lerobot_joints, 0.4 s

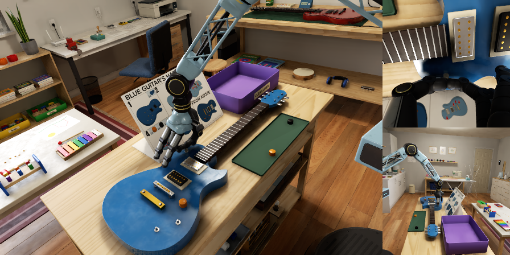R joints -29 51 8 91 -5 36 -53, 670 430 58, 1 7 -100, -2 100 7, 0, tips 0 -9 151, 30 114 166, 0 8 154, -30 112 167. Torso joints 564. Camera -12 812 698, 70 -43 -57, -59 -80 -12
{"j1.pos": -28.7, "j2.pos": 51.0, "j3.pos": 7.9, "j4.pos": 90.9, "j5.pos": -5.4, "j6.pos": 35.7, "j7.pos": -53.2, "grip.pos": 0, "thumb_x.pos": 0.0, "thumb_y.pos": -9.1, "thumb_z.pos": 151.1, "index_x.pos": 30.3, "index_y.pos": 114.0, "index_z.pos": 165.5, "middle_x.pos": 0.0, "middle_y.pos": 8.2, "middle_z.pos": 153.8, "ring_x.pos": -30.3, "ring_y.pos": 112.2, "ring_z.pos": 166.9, "t1.pos": 564.1}

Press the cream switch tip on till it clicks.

{"j1.pos": -28.4, "j2.pos": 49.1, "j3.pos": 8.1, "j4.pos": 91.5, "j5.pos": -5.4, "j6.pos": 37.5, "j7.pos": -53.1, "grip.pos": 0, "thumb_x.pos": 0.0, "thumb_y.pos": -13.1, "thumb_z.pos": 154.3, "index_x.pos": 30.3, "index_y.pos": 118.9, "index_z.pos": 161.6, "middle_x.pos": 0.0, "middle_y.pos": 5.1, "middle_z.pos": 154.1, "ring_x.pos": -30.3, "ring_y.pos": 118.8, "ring_z.pos": 162.1, "t1.pos": 562.8}
